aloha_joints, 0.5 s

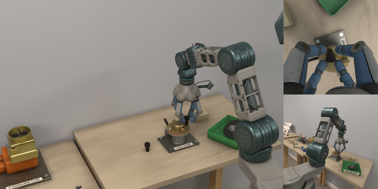R joints 31 -17 18 99 0 62 -110, 590 -180 115, 0 0 -100, -10 100 0, 34, tips 0 -26 158, 27 0 157, 0 27 157, -27 0 157. Torso joints 590. Base. Camera -461 1125 1142, 62 -62 -48, -72 -69 -4
[0.545, -0.303, 0.322, 1.724, 0.000, 1.089, -1.912, 0.21, 0.000, -0.026, 0.158, 0.027, 0.000, 0.157, 0.000, 0.027, 0.157, -0.027, 0.000, 0.157, 0.590, 0.000, 0.000, 0.000]

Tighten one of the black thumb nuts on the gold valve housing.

[0.631, -0.417, 0.339, 1.700, -0.014, 1.096, -2.565, 0.10, 0.000, -0.016, 0.157, 0.020, 0.000, 0.157, 0.000, 0.018, 0.157, -0.018, 0.000, 0.158, 0.590, 0.000, 0.000, 0.000]
